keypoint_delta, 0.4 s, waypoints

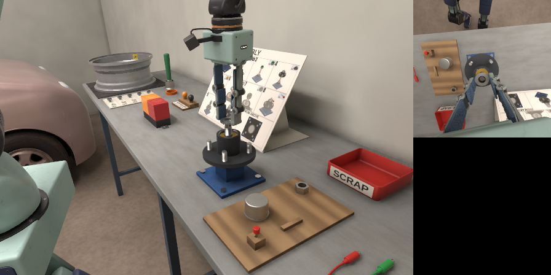R 36 235 631, -1 100 2, -64 -2 77, 37. Camera 415, -3 42 91, 100 6 0

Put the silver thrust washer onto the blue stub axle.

R502529498495501507501499500
